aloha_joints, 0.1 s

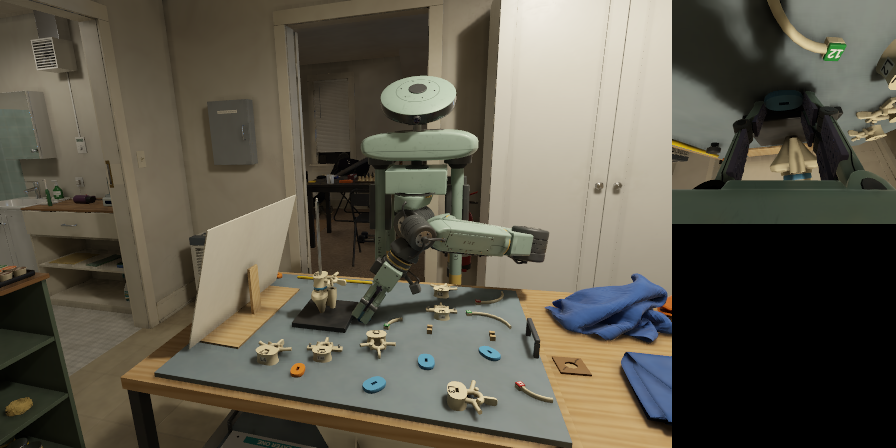R joints -69 87 77 127 72 72 -145, 620 -90 896, 8 -53 -84, 99 -2 10, 46. Torso joints 616. Base. Camera 1514 111 1355, -93 -28 -24, -28 96 -4
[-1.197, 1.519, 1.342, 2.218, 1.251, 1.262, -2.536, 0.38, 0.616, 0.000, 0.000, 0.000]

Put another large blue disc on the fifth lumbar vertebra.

[-1.185, 1.542, 1.300, 2.202, 1.212, 1.282, -2.544, 0.31, 0.617, 0.000, 0.000, 0.000]
